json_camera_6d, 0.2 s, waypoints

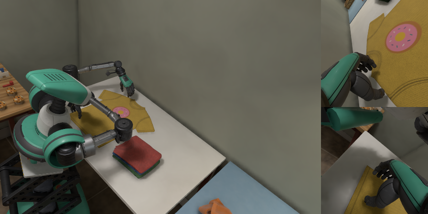R -540 44 1637, -18 77 61, -69 -54 48, 61, tips 15 9 124, 21 85 125, 4 85 125, -12 85 122, -28 87 109. L -260 -105 1904, -8 71 70, -70 -54 47, 60, tips 15 -9 124, 21 -84 125, 4 -85 125, -12 -85 122, -27 -87 109. Base. Camera 1197, 18 -77 -61
{"right": {"position": [-0.540, 0.044, 1.637], "rotation": [-0.701, 0.335, -0.630, -0.690, -0.541, 0.481], "gripper": 0.061, "thumb": [0.015, 0.009, 0.124], "index": [0.021, 0.085, 0.125], "middle": [0.004, 0.085, 0.125], "ring": [-0.012, 0.085, 0.122], "little": [-0.028, 0.087, 0.109]}, "left": {"position": [-0.260, -0.105, 1.904], "rotation": [-0.706, 0.454, -0.544, -0.704, -0.535, 0.467], "gripper": 0.060, "thumb": [0.015, -0.009, 0.124], "index": [0.021, -0.084, 0.125], "middle": [0.004, -0.085, 0.125], "ring": [-0.012, -0.085, 0.122], "little": [-0.027, -0.087, 0.109]}, "base": [0.000, 0.000, 0.000]}

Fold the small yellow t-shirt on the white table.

{"right": {"position": [-0.545, 0.056, 1.647], "rotation": [-0.702, 0.336, -0.628, -0.689, -0.543, 0.480], "gripper": 0.060, "thumb": [0.015, 0.010, 0.124], "index": [0.021, 0.085, 0.125], "middle": [0.004, 0.085, 0.125], "ring": [-0.012, 0.085, 0.122], "little": [-0.028, 0.087, 0.109]}, "left": {"position": [-0.261, -0.093, 1.914], "rotation": [-0.706, 0.455, -0.543, -0.704, -0.535, 0.467], "gripper": 0.061, "thumb": [0.015, -0.009, 0.124], "index": [0.021, -0.085, 0.125], "middle": [0.004, -0.084, 0.125], "ring": [-0.012, -0.085, 0.122], "little": [-0.027, -0.087, 0.109]}, "base": [0.000, 0.000, 0.000]}
